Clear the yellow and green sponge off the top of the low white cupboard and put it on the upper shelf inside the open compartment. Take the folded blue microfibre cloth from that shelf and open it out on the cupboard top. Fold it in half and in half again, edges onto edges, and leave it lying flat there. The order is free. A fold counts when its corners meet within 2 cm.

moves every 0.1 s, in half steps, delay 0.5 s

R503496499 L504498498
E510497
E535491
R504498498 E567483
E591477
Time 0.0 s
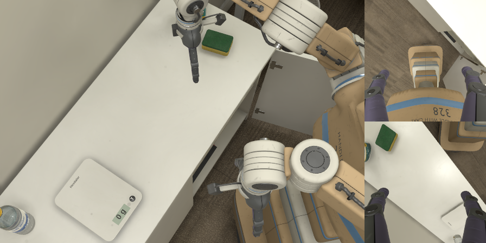C568 R497741395500600500520500402126t500426646i500574647e547666366 L527721297500600500480500598126t500575646i500426647e585662265

E596476
E579480
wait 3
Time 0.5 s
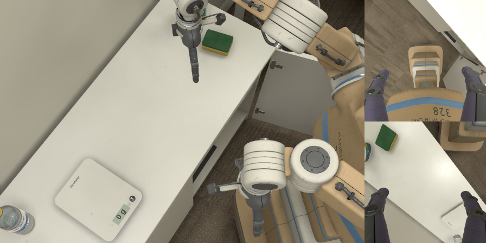C568 R497741395500600500520500402126t500426646i500574647e547666366 L527721297500600500480500598126t500575646i500426647e585662265

hold
hold
hold
hold
R503494498 L503496498
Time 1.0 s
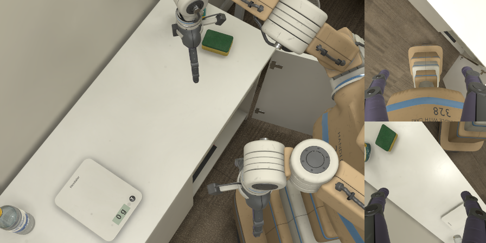C568 R497741395500600500520500402126t500426646i500574647e547666366 L527721297500600500480500598126t500575646i500426647e585662265

R503484498e497492502 L503484498e499488498
R503468498e495476503 L504468500e501470497
R503452498e495462503 L503454498e501458497
R504444500e498458508 L503446498e500456500
R503444501e499458510 L503444498e500458500
R502452499e497462507 L503452498e498460501
R503456498e496462505 L503456498e497460499
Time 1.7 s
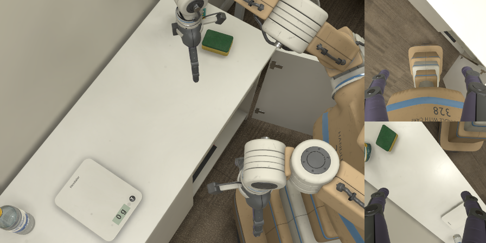C568 R497738395500600500520500402126t500426646i500574647e547663366 L527718297500600500480500598126t500575646i500426647e586659264

R503456498e495462503 L502458499e497460499
R503456498e496462505 L502456496e496460500
R502456499e495462503 L502456496e496460500
R502466499e492466498 L503466498e494460499
R503480498e491480496 L502482499e494474499
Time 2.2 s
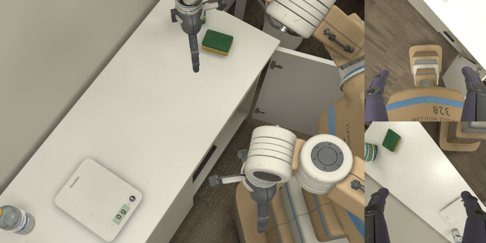C568 R497725395500600500520500402126t500426646i500574647e547652367 L527705297500600500480500598126t500575646i500426647e587647264

hold
hold
hold
hold
hold
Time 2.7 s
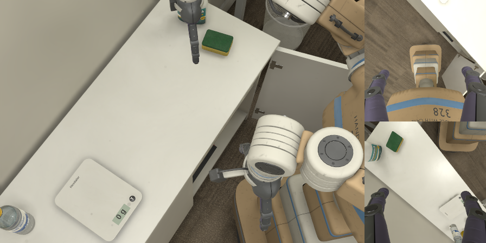C568 R497716395500600500520500402126t500426646i500574647e546643366 L527696297500600500480500598126t500575646i500426647e587636264

R502498499
R499504503500498500500
R497516507501496502500
R495528510501492502500
R491538515503490501500e465534494
R488550522506486501500e457546492
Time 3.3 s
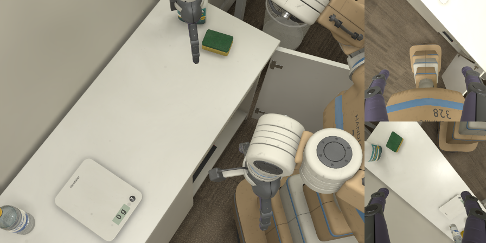C568 R497716395500600500520500402126t500426646i500574647e546643366 L527696297500600500480500598126t500575646i500426647e587637263

R486560530507482503500e456554490 L503498498
R488568536509480504500e454562491
R487574544512474504500e452572488
R489580550517468504500e450584489
R490580556518464503500e455594488
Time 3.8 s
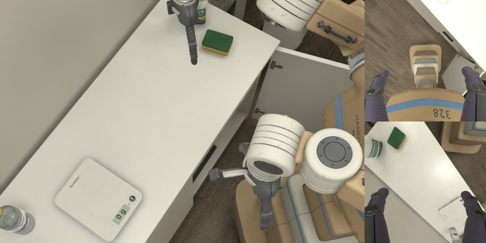C568 R494725399500600502528502404126t500426646i500574647e539650365 L527696297500600500480500598126t500575646i500426647e587636263

R494580561523458502500e459606488
R495578563525452503500e467614485
R497576563529444501500e475624487
R498572560533436496500e485630491
R497566552533430493500e499630491
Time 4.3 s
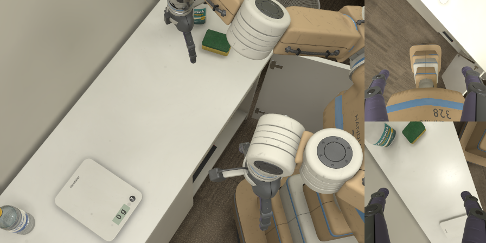C568 R490746412496599512551513415126t500426646i500574647e527669362 L527696297500600500480500598126t500575646i500426647e587636263

R498564542534422490500e510630494
R498564530535416487500e525634494
R497562514533414484500e537630495
R502560503531416482500e548626501
R509550504530432483500e557618504
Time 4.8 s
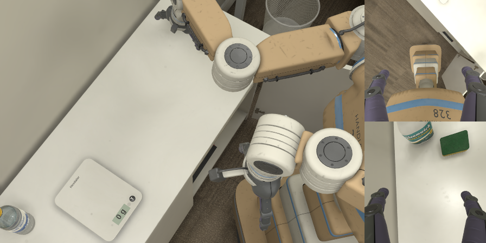C568 R488767429486594533587527459126t500426646i500574647e522701359 L527696297500600500480500598126t500575646i500426647e587636263

R516534511532454487500e566610510
R523512521533478496500e572600513
R522498519533492503500e575588514
R518496505530496507500e578578515
R511500488526494507500e578566515
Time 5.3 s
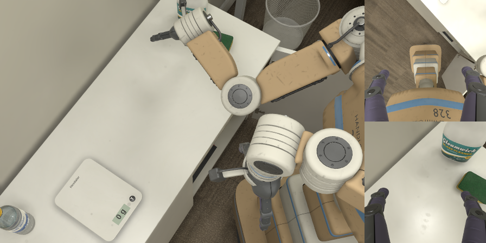C568 R487783434472586543593513535126t500426646i500574647e532734359 L527696297500600500480500598126t500575646i500426647e587637263

R510508475519490507500e575554514
R509514466513488506500e571544514
R509516461509486504500e563536514
R510518460507488503500e555528512
R511518465504490502500e547522511
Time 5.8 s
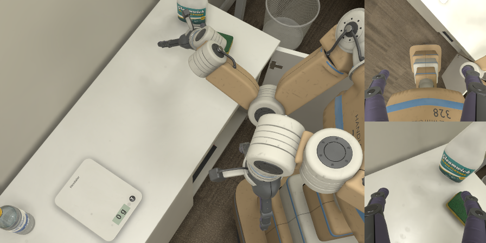C568 R491785436466571561588501548126t500426646i500574647e552756362 L527696297500600500480500598126t500575646i500426647e587637263

R511514469501490502500e539516509
R509510477e527510504
R506506484500496500500e514504503
hold
hold
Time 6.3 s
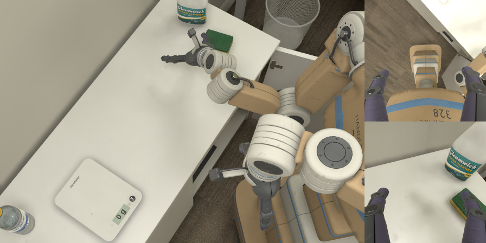C568 R493790427457565563582500557126t500426646i500574647e569766365 L527696297500600500480500598126t500575646i500426647e586637264

hold
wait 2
R503492498
hold
R503494498
hold
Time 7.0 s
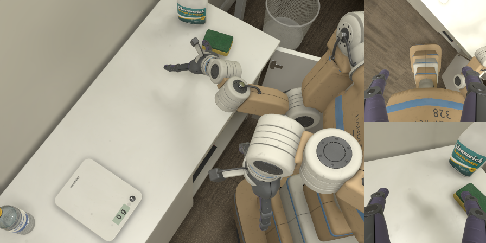C568 R494792424455565561580500560126t500426646i500574647e573767366 L527696297500600500480500598126t500575646i500426647e586637264

hold
R514498508500494500500t500507500i500493500
R528498518499486498500t500512500i500488500
R544502532499476498500t500511500i500489500
R552504538497470499500t500509499i500490499
R549502533498472497500t500507500i500489500
R539500525499478498500t500505500i500496500e588502560
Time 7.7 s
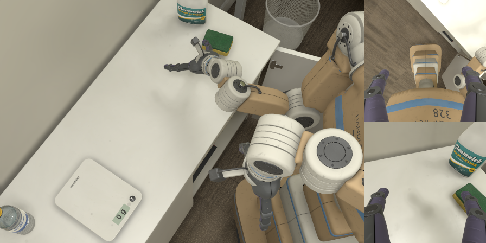C568 R494791423454565561580500560126t500426646i500573647e574767366 L527696297500600500480500598126t500575646i500426647e586637264

R531498523499480498500t500506500i500495500
R530498521497480499500t500501501i500490500e574492527
R532498520497482499500t500497500i500498500e555492512
R534502516499482498500t500502500e534492512
R531504516499482498500i500503500e520494528
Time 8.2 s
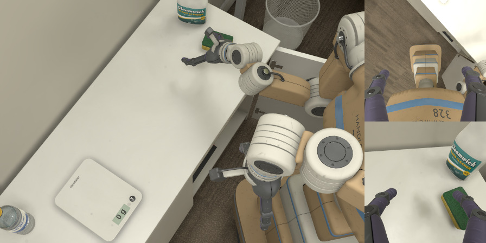C568 R505792431444567549565499576096t500442646i500555647e595771380 L527696297500600500480500598126t500575646i500426647e586637263

R533508519497480499500e520490551
R543518530494474499500
R547528537493472497500
R532540532494478499500
R512546523497488499500
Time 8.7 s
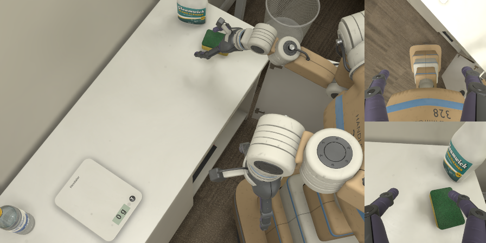C568 R512793437439568539552498585090t500445646i500551647e608769387 L527696297500600500480500598126t500575646i500426647e586637263

R501548516
R498546511
R499534506
R501522502
R502518499
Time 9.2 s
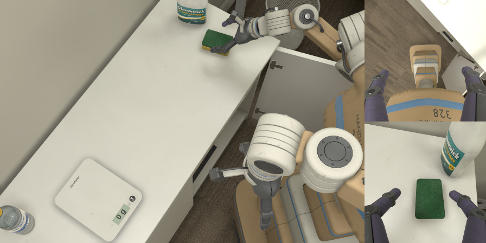C568 R521801445433570525535500594088t500447646i500552647e614765399 L527696297500600500480500598126t500575646i500426647e586637263

R502514499
R502506499
hold
hold
R502502499
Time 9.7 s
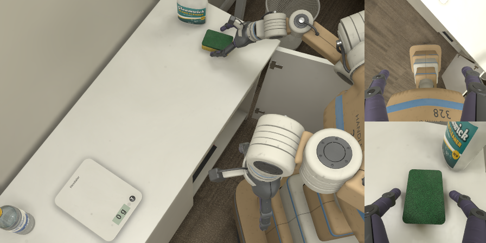C568 R520811448433571524534500594088t500447646i500552647e613766397 L527696297500600500480500598126t500575646i500426647e586637263

R502508499
hold
hold
hold
R502492499t500511500i500488500
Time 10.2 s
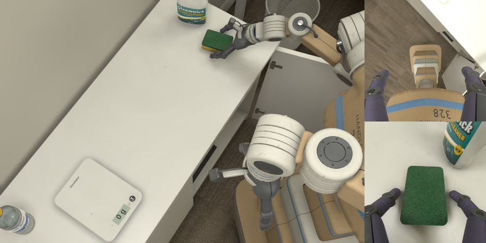C568 R520813448434571524534500594088t500447646i500552647e613766396 L527696297500600500480500598126t500575646i500426647e586637263

R502484499
R502484499t500510500i500488500
Rt500505500i500488500
Rt500503500i500495500
R502496499t500506500i500495500
Rt500504500i500495500
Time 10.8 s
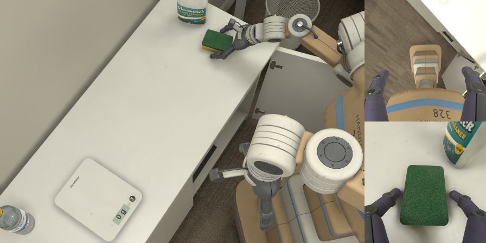C568 R520813447434571524534500594077t500453647i500547647e613766396 L527696297500600500480500598126t500575646i500426647e586637264

Rt500505500
Rt500506500
R506488498502496503500
R514474496503488508500t500503499i500495499
R522458493501480513500t500506498i500489498
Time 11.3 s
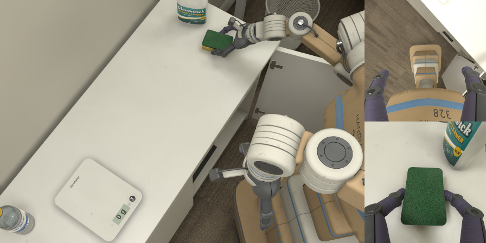C568 R520812447434571524534500594059t500461647i500537647e613766397 L527696297500600500480500598126t500575646i500426647e586637263

R529446489502472518500t500510498i500484497
R532446472503466519500i500485497
R532454449504462517500t500509498i500486497
R527468426501464513500t500507499i500490498
R523482405499464510500t500505499i500493499
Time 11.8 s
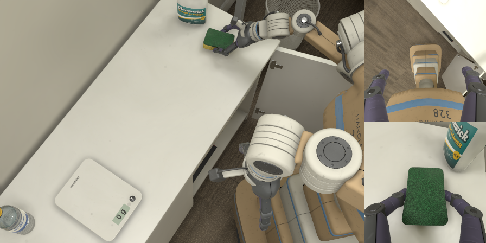C568 R523807447428567520527500596053t500464646i500534647e617764399 L527696297500600500480500598126t500575646i500426647e586637263

R518496394499466506500t500503500i500496500
R515502389499466506500i500497500
R514502387499466506500t500502500i500497500
R515502386498466504500
R516504388498468504500i500497499
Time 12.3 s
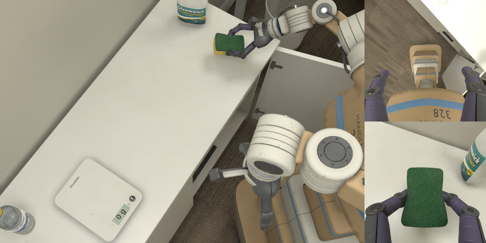C568 R529798431418557496496500600042t500469646i500528646e628759399 L527696297500600500480500598126t500575646i500426647e586637263

R515504389498468504500t500502500e502502473
R514502387498468504500
R514502387498466504500
R514504392498468504500
R512502400499472503500e503500498
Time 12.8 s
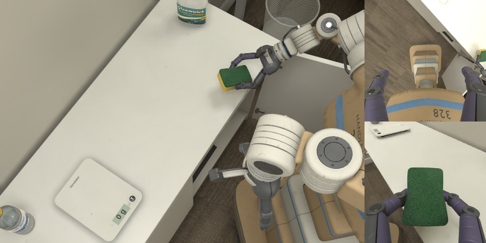C568 R533799401420553472467500594047t500468646i500531647e633758391 L527696297500600500480500598126t500575646i500426647e586637264

R509500421499478503500i500496499e503498505
R509500451498484501500e498500504
R506498475e496502500
hold
hold
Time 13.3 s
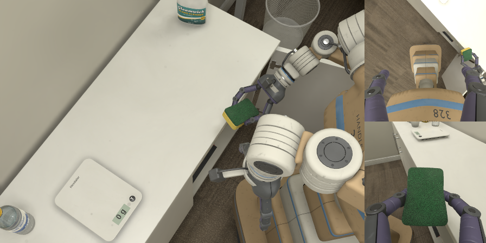C568 R536800372430551450442500581049t500467647i500532647e634758385 L527696297500600500480500598126t500575646i500426647e586637264

hold
Ri500495500
R502498499
R502500499
hold
hold
